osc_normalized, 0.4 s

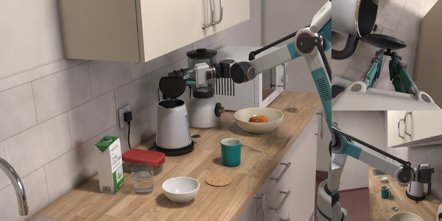R 799 -69 295, 73 68 -7, -5 15 99, 22. Camera -193 1740 815, 48 -82 -31, -87 -48 -6

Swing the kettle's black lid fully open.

[0.003, -0.005, 0.000, 0.032, 0.010, 0.000, 0.76]
